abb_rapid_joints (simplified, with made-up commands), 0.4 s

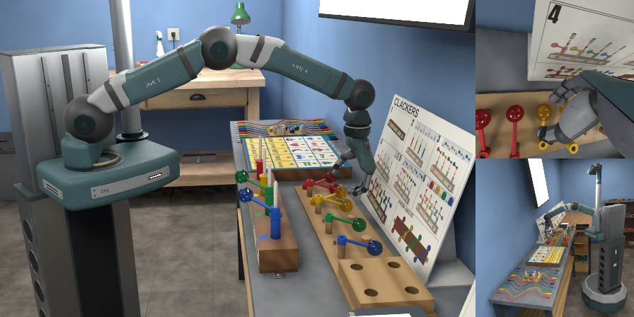R joints -53 57 59 64 44, 409 523 77, -59 -10 -80, 79 13 -60, 48, tips 15 15 124, 24 79 125, 6 79 125. Torso joints 618. Base. Camera 1101 -461 541, -71 63 -32, 67 74 -2
MoveAbsJ [-53.1,57.4,58.5,64.1,44.0], v10, fine, tool0;
g_MoveTo 48.5;
Set_thumb [14.9,15.4,124.1];
Set_index [23.7,78.6,125.5];
Set_middle [5.9,79.2,125.4];
Set_torso [618.3];
Set_base [0.0,0.0,0.0];

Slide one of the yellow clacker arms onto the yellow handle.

MoveAbsJ [-53.5,59.2,60.5,60.2,43.9], v100, fine, tool0;
g_MoveTo 36.3;
Set_thumb [14.9,20.4,124.1];
Set_index [23.7,70.8,125.5];
Set_middle [5.9,71.3,125.3];
